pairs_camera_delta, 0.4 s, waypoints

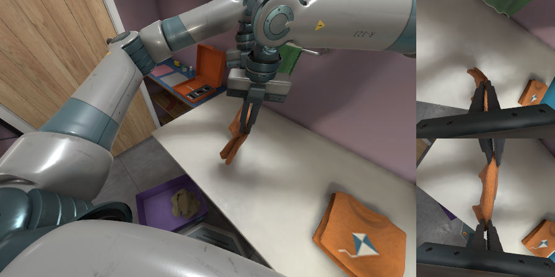R 113 -31 426, 2 64 76, 97 18 -17, 8. L 151 -157 531, 19 74 64, 94 4 -33, 8. Base. Head 18 50. Camera 569, 0 -64 -77

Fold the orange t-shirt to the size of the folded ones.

R: position x=+29 y=+23 z=-25 rotation rx=-0.8 ry=-3.0 rz=-5.7 grip=-2 | L: position x=+11 y=+20 z=-23 rotation rx=-0.7 ry=-4.0 rz=-4.6 grip=-2 | base forward=+0 left=+0 turn_left=+0.0
